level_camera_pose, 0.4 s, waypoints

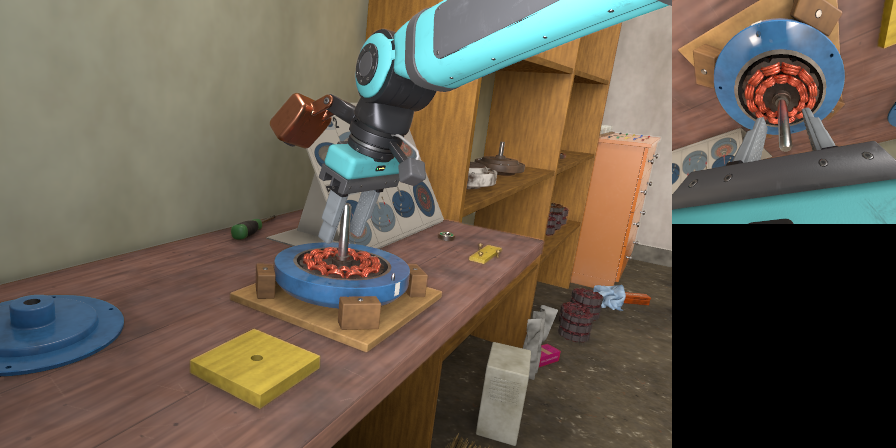R 23 193 699, -22 95 21, -69 0 -72, 50. Camera 297, 2 26 97, 100 -7 0
R506548425478595521431500428050

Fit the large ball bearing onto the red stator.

R511544422481595525426503433055
